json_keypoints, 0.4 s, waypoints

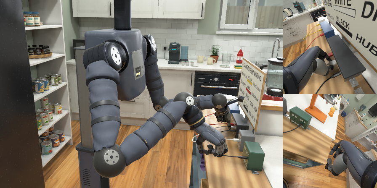R 450 -165 138, 0 0 -100, 100 0 0, 4, tips 18 33 106, 18 61 108, 6 43 74, -10 40 66, -22 39 59. L 527 341 45, 36 5 -93, 15 -99 0, 1, tips 14 -37 123, 16 -60 125, 6 -45 63, -10 -42 57, -22 -42 51. Base. Camera 452 -962 607, -30 91 -30, 95 32 1
{"right": {"points": [450.2, -164.7, 257.6, 438.4, -164.8, 137.6, 462.3, -164.9, 137.7], "thumb": [17.6, 33.2, 106.1], "index": [18.3, 60.9, 107.5], "middle": [6.2, 43.3, 74.1], "ring": [-9.7, 40.5, 65.6], "little": [-21.6, 39.4, 59.5]}, "left": {"points": [483.6, 334.6, 156.8, 528.4, 330.5, 45.1, 525.3, 351.5, 45.1], "thumb": [13.5, -36.6, 122.9], "index": [15.8, -60.2, 125.3], "middle": [6.5, -45.4, 63.0], "ring": [-10.3, -41.7, 56.5], "little": [-21.8, -41.6, 50.8]}, "base": [0.0, 0.0, 0.000]}

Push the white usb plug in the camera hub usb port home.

{"right": {"points": [450.6, -164.5, 257.6, 438.8, -164.5, 137.6, 462.6, -164.6, 137.6], "thumb": [18.1, 32.9, 106.1], "index": [17.8, 61.3, 108.1], "middle": [6.2, 43.3, 74.0], "ring": [-9.7, 40.5, 65.7], "little": [-21.4, 39.2, 59.0]}, "left": {"points": [491.1, 334.3, 157.8, 536.2, 330.7, 46.2, 533.3, 350.5, 46.2], "thumb": [22.2, -78.0, 98.0], "index": [25.7, -15.3, 95.1], "middle": [6.4, -44.8, 63.2], "ring": [-10.1, -43.5, 55.6], "little": [-21.3, -41.3, 51.1]}}
